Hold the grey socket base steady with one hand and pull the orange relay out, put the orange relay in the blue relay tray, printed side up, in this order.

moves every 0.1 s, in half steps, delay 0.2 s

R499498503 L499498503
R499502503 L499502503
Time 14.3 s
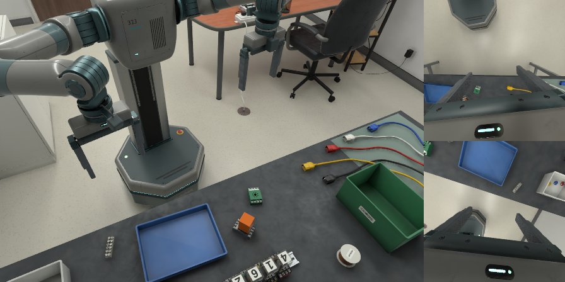C547 R438644367500600500418500443128e358590394 L541632447500600500582500557128e571577525

R499510503e506514498 L499512503e500516496
R499524503e506528498 L499526503e500530496
R499540503e506544498 L499542503e500546496
R501556502e506556498 L499556503e500556496
R501566502e505564497 L499566503e501564497
R499564503e505564497 L499564503e501564497
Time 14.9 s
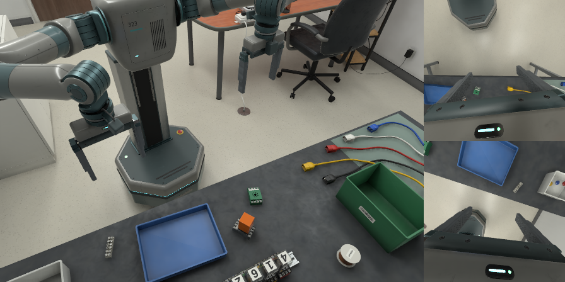C547 R438649367500600500418500443128e358596394 L541637447500600500582500557128e571583525

R499558503e504560500 L499558503e500562496
R499554503e504558500 L499554503e500560496
R499554503e506558498 L499554503e500560496
R499550503e506556498 L499552503e500558496
R499552503e506556498 L501552502e500558496
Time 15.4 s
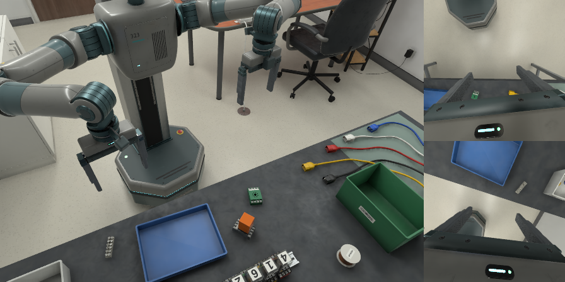C547 R438662367500600500418500443128e358608394 L540650447500600500582500557128e571594525

R499550503e506556498 L501552502e500556496
R499548503e506554498 L499550503e498554497
R501552502e506556498 L499554503e500558496
R501550502e506554498 L499550503e498556497
R501554502e506556498 L499554503e500560496
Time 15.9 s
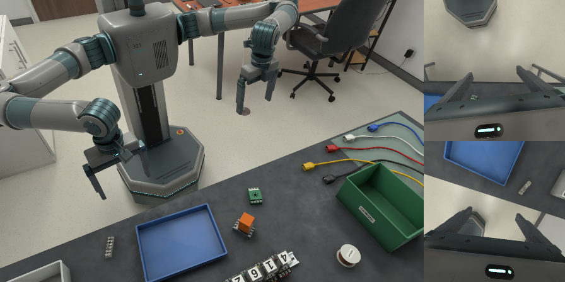C547 R438672367500600500418500443128e358618394 L541661447500600500582500557128e572605525

R499552503e506556498 L499552503e498556497
R499544503e506554498 L499546503e497554495
R499532503e507542500 L499532503e497542495
hold
hold
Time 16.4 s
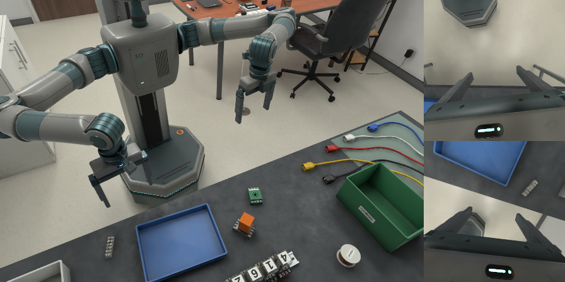C547 R438682367500600500418500443128e358627394 L541670447500600500582500557128e571614525

hold
hold
hold
R507498500499500498460 L500502493499496503460
R516496499495498496460 L498502482500490507460
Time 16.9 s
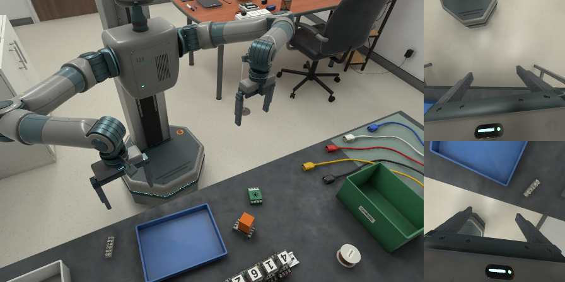C547 R438684367500600500418500443128e359630394 L540672447500600500582500557128e571617525

R532492498492496491460 L495504463500480514471
R547490496487494487463 L493506448499470520500
R558488494485492484500 L491508434497462525500
R565488494484490482500 L490508428498458527500
R567488493482490483500 L491508423498458530500
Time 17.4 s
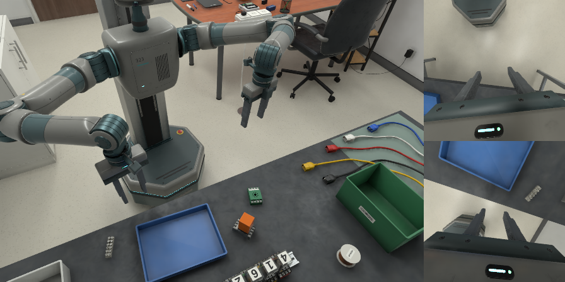C547 R445683366506600494420502440052e360630394 L540673439490600499573508568078e570619521

R568486495482490483500 L490508421498458530500
R569486494481492481500 L490508421498458530500
R568484495483492480500 L490508421498456530500
R568486495483492480500 L492506420498456530500
R568486495483490480500 L492506420498456530500
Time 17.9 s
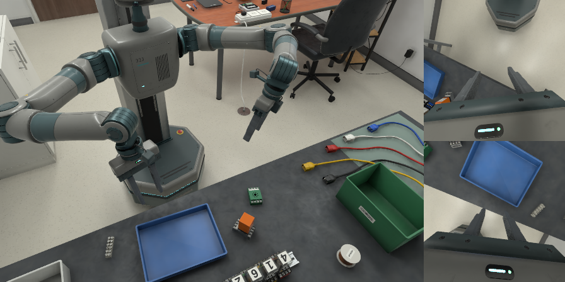C547 R458681364519597483424503435052e364630394 L538675423471595493547520586078e567625512

R568486495483490480500 L492506420498456530500
R568484495483490480500 L492506420498456530500
R568484495483490480500 L493506419498456530500
R568484495481490481500 L493506419497456528500
R569484494482490483500e524506497 L495506418497456528500
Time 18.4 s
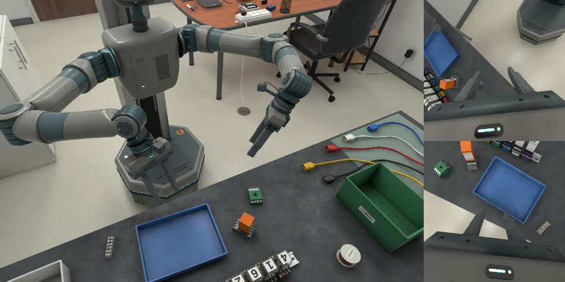C547 R472678363532591474429505430052e367631393 L536677407455588482514527595078e563632504

R569484494482492483500e527504497 L495504418497456528500
R568484495484492482500 L495504418498456530500e473528458
R568484495483492480500 L497504417498456530500e471528459
R567484497483490480500 L495504418498456530500e472528461
R569482496483490480500 L497504417498456530500
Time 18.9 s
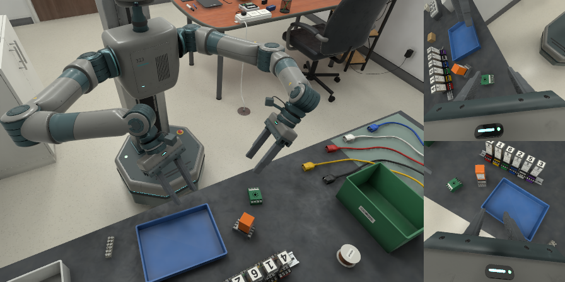C547 R485676361544583466434505425052e372632392 L535678390446577466479527594078e558637497

R569482496483490480500 L497502417498456530500
R568482495481490481500 L499504417498456530500
R566484496481490481500 L498504418498456530500
R566484496481492481500 L499504420498456530500
R564490492483492480500 L496510427498456530500
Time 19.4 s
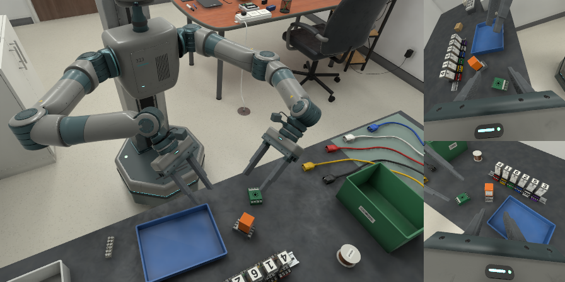C547 R499673360557572460440503420052e376635392 L535679373444566449447519583078e553643490

R562498489483492480500 L495512432498456530500
R557510485484490482500 L491520444498456527500
R550518482484490482500 L487524454498458527500
R540520481486492485500 L488524467498464523500
R531518485487494487500 L489520479497474518500
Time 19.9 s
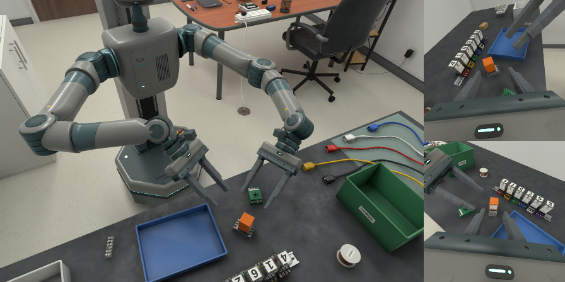C547 R510673357567561457445502417052e380639391 L534682360449556434425508565078e551648488

R518510491 L492510488498484511500
hold
R503498501 L498500501499496503500
hold
hold
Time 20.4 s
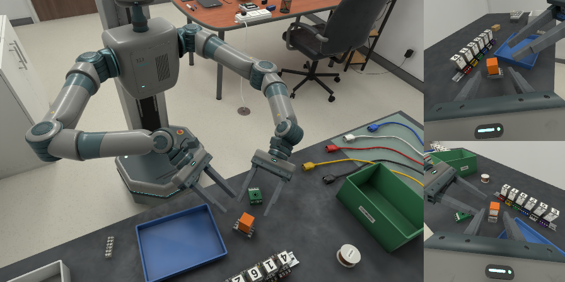C547 R515676354572553455447500415052e382645390 L532685356454550427415500553078e554652490

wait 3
L498496504
R500496504 L497496507
hold
L499496506
hold
hold
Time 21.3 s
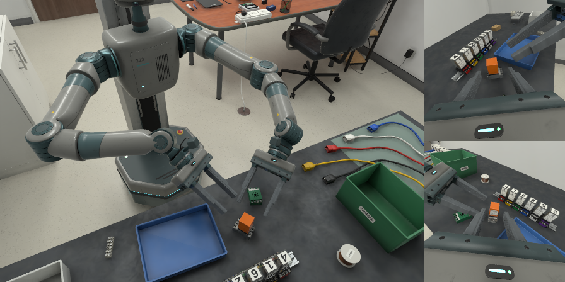C547 R515676355572553455447500415052e382645390 L532685356454550426415500553078e554652491

R508506497 L493508493500502500500
R520516490500502500500 L486522483
R536532479500504500500 L477542467500504500500
R547544470 L473556458500504500500
R549548469500504500500 L470556457
R547544473 L474550462
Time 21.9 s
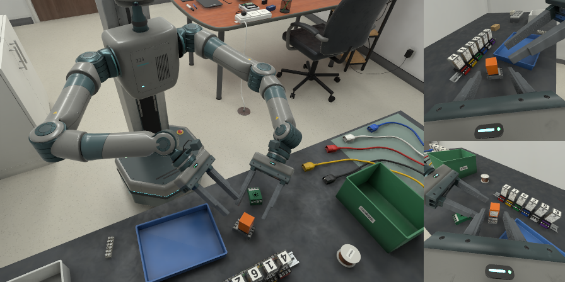C547 R518678353572553455447500415052e385647391 L531688353454550427416500554078e551654488

R540536477 L479532475
R535528480499502498500 L487520487
R525520487 L492510495
R515510490
R508504497
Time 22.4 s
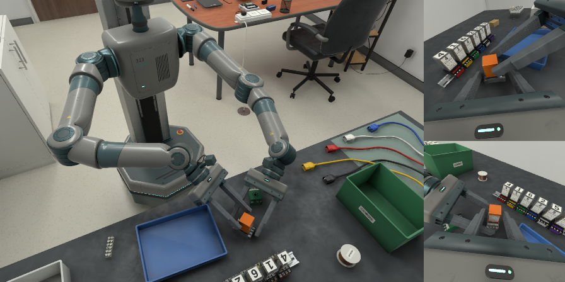C547 R528687347571553454445500416052e396652392 L526698346452550428417500555078e537660477

hold
hold
hold
L499496506500500500460
L499496506500500500460
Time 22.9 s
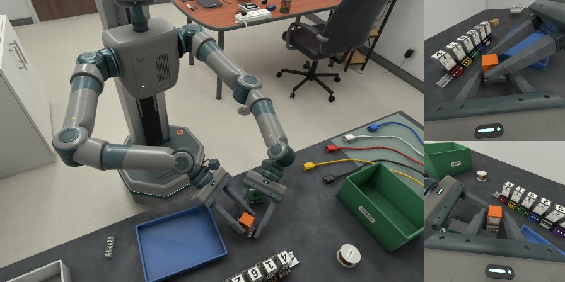C547 R529688346571553453445500417052e397653392 L526698345452550428416500555078e537660477

L499496506500500500460
L499496506498500501490
R499498503500500500460 L499502506498500501490
R499498503500500500460 L499514506498500501490
R499498503500500500460 L499520506
R500498504500500500490 L499522506
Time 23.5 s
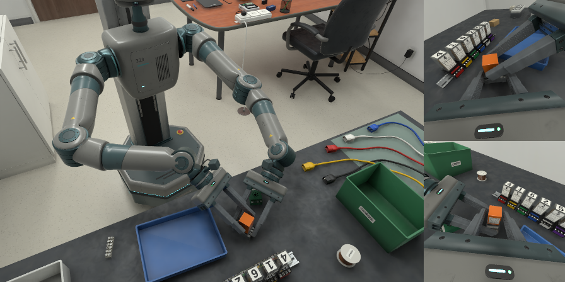C547 R529688346571553453445500417035e397653392 L526698345452550428417500555060e536660477

R499498503500500500490
R499498503500500500490
hold
hold
hold
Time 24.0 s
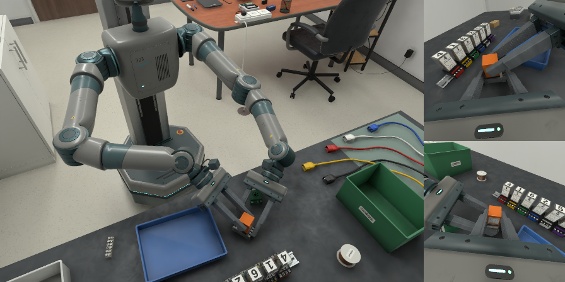C547 R529688346571553453445500417034e397653392 L526698345452548427417500555060e536661477

hold
R499488503
R499480503
R499472503
R500466504
R500460504
R500454504
R500448504
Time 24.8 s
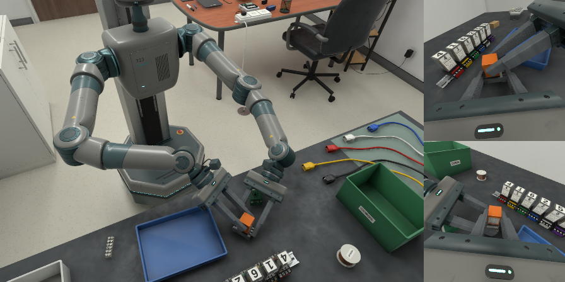C547 R529688345570554453445500417034e398652392 L526698345451548427417500555060e536661477

R502444506500498496500 L501522509
R500446507 L501512509
R500448507 L501506509
R499460506 L498500508
hold
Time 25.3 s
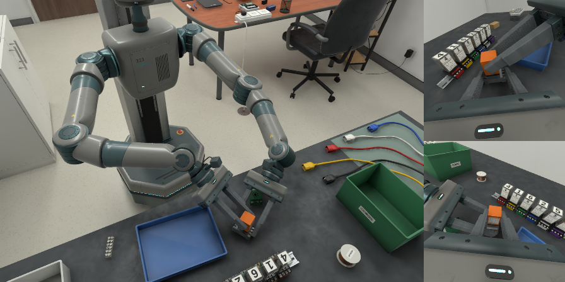C547 R530683345571553454445500416034e398650392 L526698345452548427417500555060e537661477

L498496504502500499500
L499496506
R500496504
hold
hold
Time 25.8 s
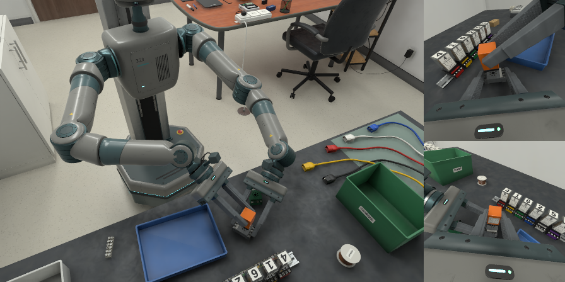C547 R529681346571553454445500416034e397648392 L526698345452550428417500555060e536660477

hold
L498496508
hold
hold
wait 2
L499496506500500500519
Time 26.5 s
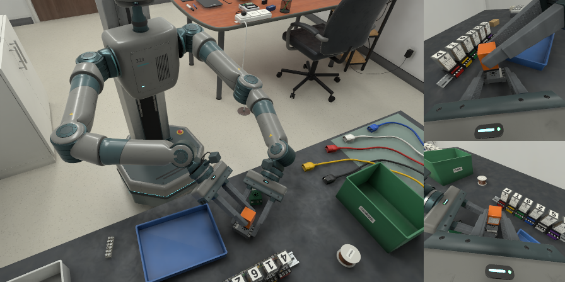C547 R529681346571553454445500416034e397648392 L526698345452550428416500555060e537660477

hold
hold
hold
R488494500507502500500 L503486512
R467490497523504499500 L511468524
R437486490537506498500 L520444539
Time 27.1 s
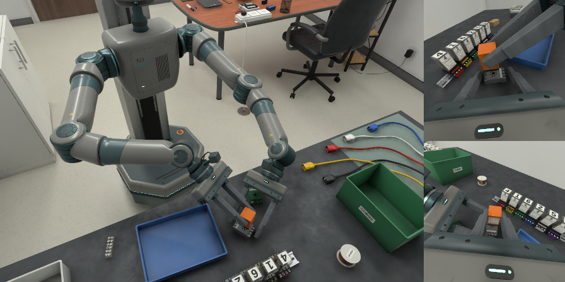C547 R529681346571553454445500416034e397648392 L526698345452550428417500555079e537660477

R408486485547508499500 L527422554
R387490480550510501500 L534408561
R376496477552512503500 L538398566
R373500477552512503500 L537404564
R371506476551514505500 L534414557e542450544
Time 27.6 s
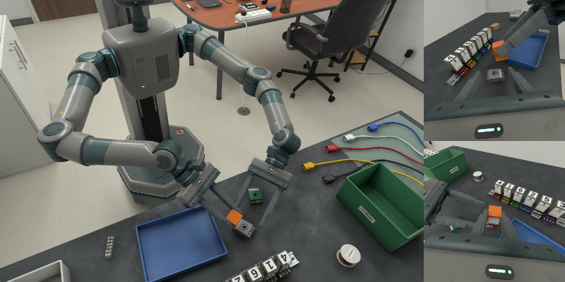C547 R514680342569564465441522423034e385645391 L531686353453550427416500555079e552652488

R371512476551514505500 L525436543
R371518476550516508500 L514460526
R377524479549516509500
R392526484548518512500
R420522490555534508500e496494500
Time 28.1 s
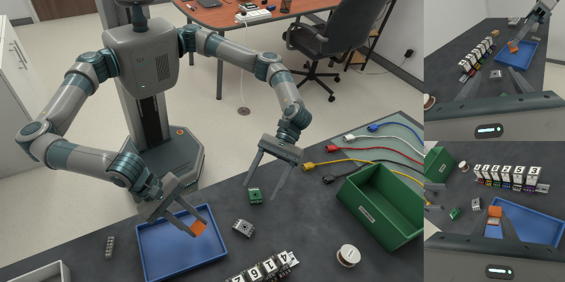C547 R489682337564575483432544441034e372646391 L536672362453550428416500555079e558645496

R452514495566562503500
R478504500574590498500
R494500502581608496500
R499498503584614494500
R499496503584616494500
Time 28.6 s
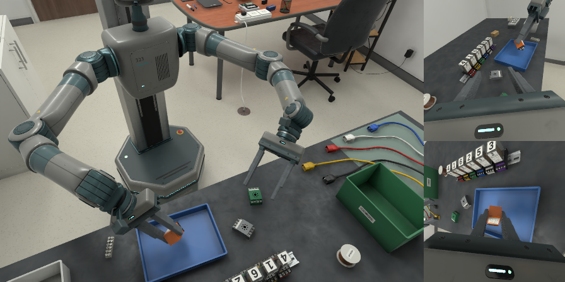C547 R476686335559581495419558492034e370644391 L536672362452550428416500555079e559644496

R499496503583618492500
R499496503584618494500e504488502
R499508503577602498500
R499524506567574505500
R498542508555546512500
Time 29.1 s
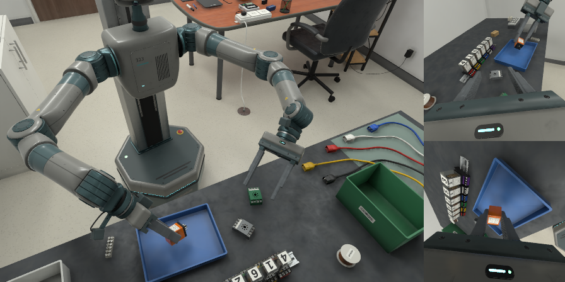C547 R476686335558581495452539579034e370642391 L536672362452550428417500555079e558644496

R498554511549530516500
R498552511536520515500
R498542508523512509500
R499530506
R498518504
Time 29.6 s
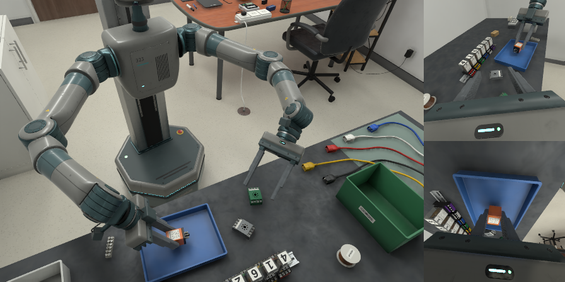C547 R475694336552585508477505597034e379644391 L536672362452550428416500555079e558644496

R499510503
hold
R499504503499500503500
hold
hold
